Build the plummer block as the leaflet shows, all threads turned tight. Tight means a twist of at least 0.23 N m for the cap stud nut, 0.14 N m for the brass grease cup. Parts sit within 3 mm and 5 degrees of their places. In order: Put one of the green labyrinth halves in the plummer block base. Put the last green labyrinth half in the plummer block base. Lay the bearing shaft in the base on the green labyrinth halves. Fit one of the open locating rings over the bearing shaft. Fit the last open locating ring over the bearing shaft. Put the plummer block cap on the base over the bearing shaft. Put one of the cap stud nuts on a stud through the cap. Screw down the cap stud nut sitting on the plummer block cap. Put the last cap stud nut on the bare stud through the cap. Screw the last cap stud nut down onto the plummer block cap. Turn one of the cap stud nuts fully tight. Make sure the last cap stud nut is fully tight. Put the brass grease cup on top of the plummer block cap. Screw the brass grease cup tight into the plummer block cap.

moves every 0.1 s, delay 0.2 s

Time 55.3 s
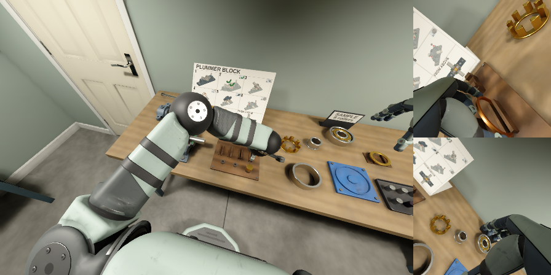C552 R609567309500600499525501597081t513490603i518589604m503590605r489590602e613534224 L551638341500600500475500403045t512500604i512421605m505464562r492466555e490552308 E514552

Lm500500497r500500498
Lt500490500r500500498
L499498499m500500497r500500498
L499489499
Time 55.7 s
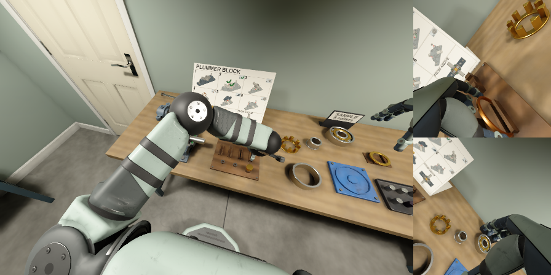C552 R609567309500600499525501597081t513490603i518589604m503590605r489590602e613534224 L551638341500600500475500403044t513499605i513422605m505464558r492466552e490552308 E514552

L498478500m500500497r500500498
L492466501
L484461503
L469471507t500494500i500506499m500499499r500499498
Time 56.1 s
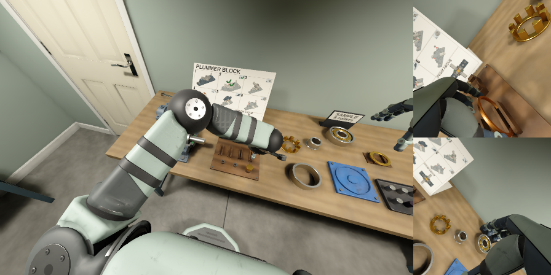C552 R609567309500600499525501597081t513490603i518589604m503590605r489590602e613534224 L551634341500600500475500403041t513498605i513424606m505464555r492466550e489550307 E514552

L456486511t500494500i500506499m500499499
L459496511t500501500i500498499m500500509r500500507
L478499505t499500500i500499500
Lt500497500i500502500
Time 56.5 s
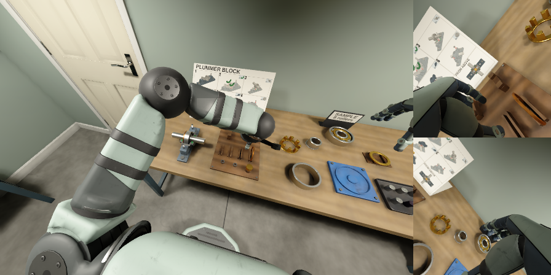C552 R609567309500600499524501597081t513490603i518589604m503590605r489590602e612534224 L542623343500600500475500403027t513488605i513434606m505463554r492466548e477540310 E514552

Li499505500
L501499499t500495500i499505500
Lt500495500i500505500
Lt500495500i500505500
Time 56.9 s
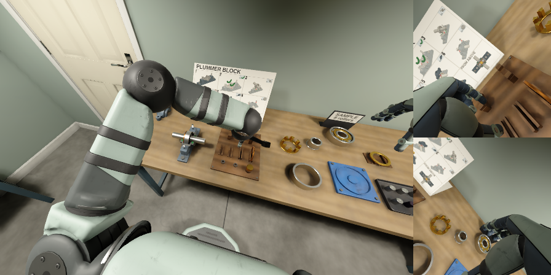C552 R610567308500600499525501597081t513490603i518589604m503590605r489590602e613535224 L535622345500600500475500403023t513485605i513436605m505464562r492466556e473539310 E514552

Lt500495500i500505500
Lt500495500i500505500
Lt500495500i500505500
Lt500495500i500506500
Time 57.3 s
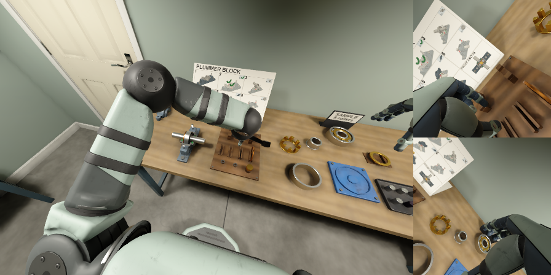C552 R610567309500600499525501597081t513490603i518589604m503590605r489590602e613534224 L535622345500600500475500403015t513480605i513442605m505464563r492466556e473539311 E514552

Lt500497500i500504500
L505500498t500505500i500495500
L515500495t500510500i500490500
L529503491t500513500i500487500
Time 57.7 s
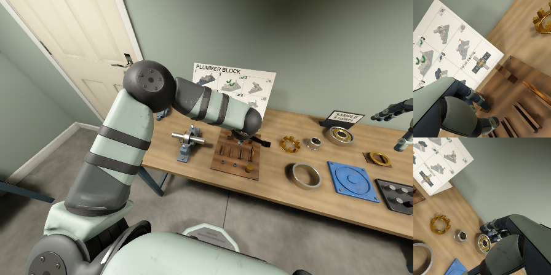C552 R610567309500600499525501597081t513490603i518589604m503590605r489590602e613534224 L535622345500600500475500403007t513475605i513448606m505463563r492466556e473539311 E514552

L541506489t500512500i500487500
L536512490t500512500i500488500
L519518494t500512500i500488500
L504517498t500512500i500488500
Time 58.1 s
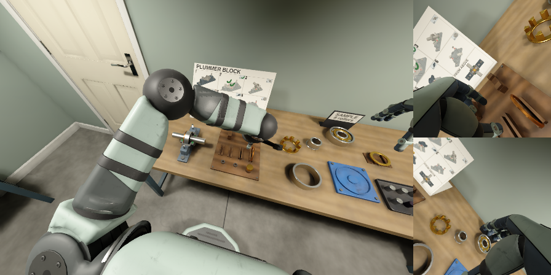C552 R610567308500600499525501597081t513490603i518589604m503590605r489590602e613534224 L547624342500600500475500403024t513486605i513435606m505463563r492466556e484542307 E514552

Lt500512499i500488499
L498501499t500510499i500491499
Li500494499
hold
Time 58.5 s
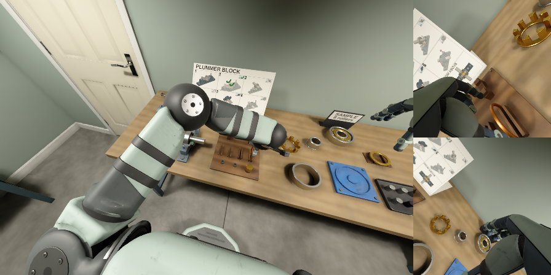C552 R609567309500600499525501597081t513490603i518589604m503590605r489590602e612534224 L552630341500600500475500403046t513500605i513420606m505463563r492466556e489547306 E514552

hold
L498504499
L498510499
L498515498
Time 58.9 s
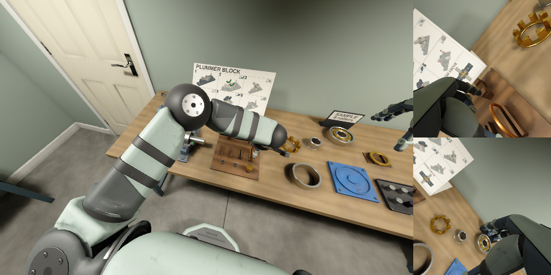C552 R609567309500600499525501597081t513490603i518589604m503590605r489590602e612534224 L552630341500600500475500403055t513507604i513414605m505463563r492466556e489547306 E514552

L499516498
L499513498e503513504
L499509499e501513505
L498505500
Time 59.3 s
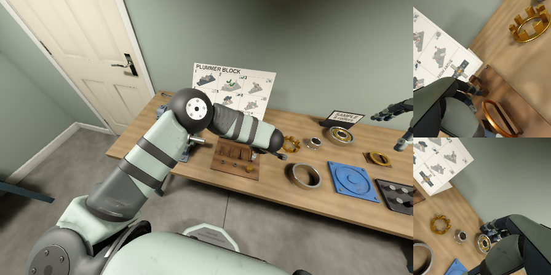C552 R609567309500600499524501597081t513490603i518589604m503590605r489590602e613534224 L552635340500600500475500403055t513507604i513414605m505463563r492466556e490550306 E514552

hold
hold
Lt500497501i500504501
Lt500493501i500507501
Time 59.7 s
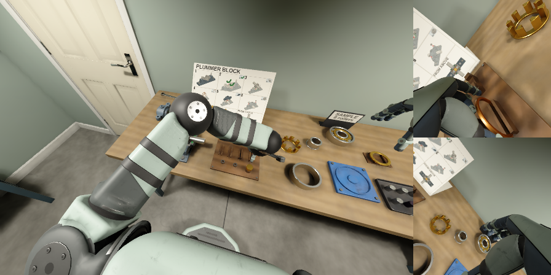C552 R609567309500600499525501597081t513490603i518589604m503590605r489590602e613534224 L552638341500600500475500403055t513507604i513414605m505463563r492466556e490553308 E514552

Lt500494500
Li500505500
Lt500497500i500504500
Lt500498500i500502500m500500499
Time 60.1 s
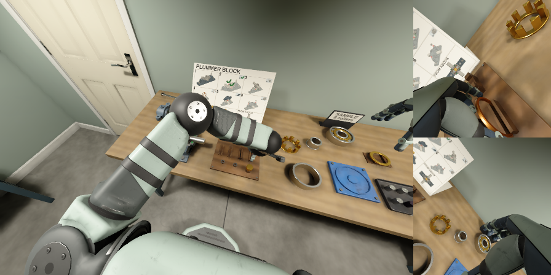C552 R609567309500600499525501597081t513490603i518589604m503590605r489590602e613534224 L552638341500600500475500403047t513501605i513420606m505463563r492466556e490553308 E514552

Lt500493501i500506501m500500497r500500498
Lt500492501i500507501
Lt500490501i500509501m500500497r500500497
Lm500500497
Lr500500498
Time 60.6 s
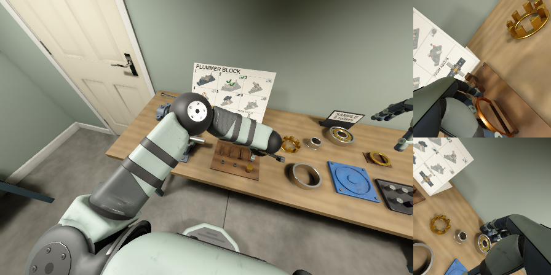C552 R609567309500600499525501597081t513490603i518589604m503590605r489590602e613534224 L552638341500600500475500403045t513500605i513422606m505463560r492466554e490553308 E514552

Lm500500497r500500498
Lr500500498
L499498499
L499489499m500500498r500500498
L498478500
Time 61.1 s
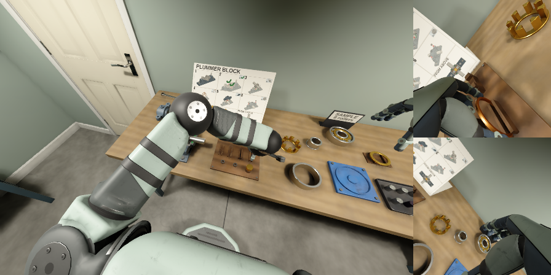C552 R609567309500600499525501597081t513490603i518589604m503590605r489590602e613534224 L552638341500600500475500403044t513499605i512422606m505463556r492466551e490553308 E514552

L492466501
L484460503m500499498r500499498
L469470507
L456486511
